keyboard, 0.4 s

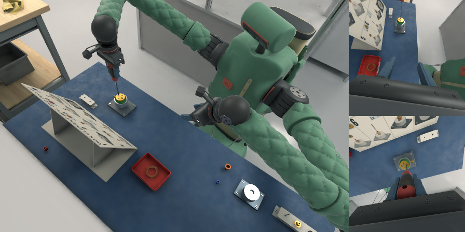R -203 669 664, 0 100 0, -76 0 65, 32. L 113 629 449, -46 75 48, 73 0 69, 58. Base. Camera 900, 7 82 56, 100 -8 0

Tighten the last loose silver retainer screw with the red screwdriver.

R> f1 q2 x32
